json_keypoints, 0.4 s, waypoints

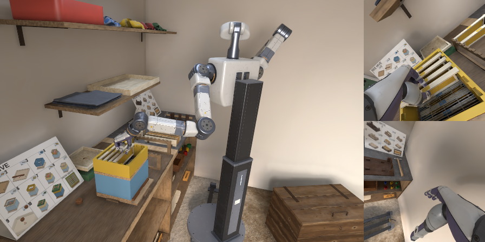R 412 -469 462, 0 0 -100, 100 0 0, 96, tips 15 -12 123, 21 106 124, 4 106 125, -13 107 122, -28 104 102. L 43 686 245, 0 0 -100, -72 -70 0, 3, tips 15 -34 124, 16 -58 126, 6 -45 65, -10 -42 57, -22 -41 52. Base. Camera -990 971 835, 80 -49 -36, -50 -86 5
{"right": {"points": [412.2, -469.3, 582.3, 354.3, -469.4, 462.3, 470.3, -469.4, 462.4], "thumb": [15.0, -12.0, 123.1], "index": [21.1, 105.7, 124.2], "middle": [4.0, 106.3, 125.3], "ring": [-12.5, 106.7, 121.6], "little": [-28.1, 104.4, 102.2]}, "left": {"points": [43.0, 685.7, 365.2, 35.2, 677.7, 245.1, 51.6, 693.6, 245.2], "thumb": [15.2, -33.8, 124.4], "index": [15.7, -58.0, 126.2], "middle": [6.4, -45.1, 64.8], "ring": [-10.3, -41.7, 57.4], "little": [-21.7, -41.5, 52.2]}, "base": [0.0, 0.0, 0.000]}

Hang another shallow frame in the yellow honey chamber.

{"right": {"points": [412.1, -469.4, 582.1, 354.2, -469.4, 462.1, 470.2, -469.4, 462.2]}, "left": {"points": [43.1, 685.8, 365.5, 34.1, 676.4, 245.5, 52.5, 694.7, 245.5], "thumb": [15.2, -30.4, 124.5], "index": [15.2, -61.5, 126.5], "middle": [6.4, -44.5, 65.0], "ring": [-10.0, -40.6, 58.5], "little": [-20.9, -40.0, 53.6]}, "base": [0.3, -0.3, -0.001]}
